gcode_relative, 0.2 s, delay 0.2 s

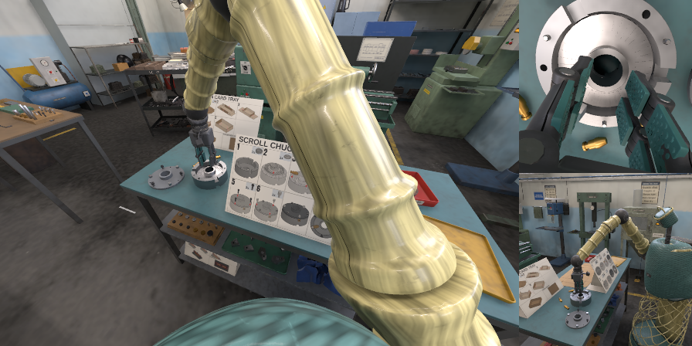R 801 -31 100, -2 1 -100, 47 88 0, 36. Base. Head -20 40. Camera 129 -29 555, 72 -27 -64, -35 -94 0

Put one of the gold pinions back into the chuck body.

G91 G1 X38.1 Y-9.9 Z-4.2 A6.7 B7.4 C-13.6 S36.1
